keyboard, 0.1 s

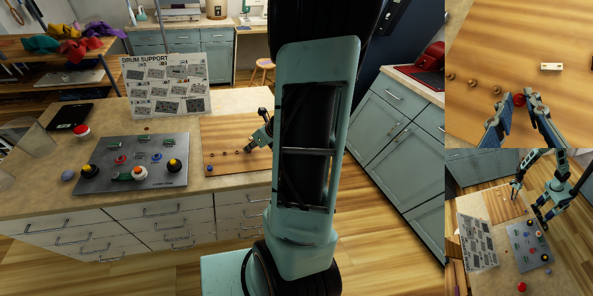R 118 567 512, -29 88 37, 78 0 62, 23. Base. Camera 611, 0 74 67, 100 0 0

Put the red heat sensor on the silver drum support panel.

> a1 r4 x6
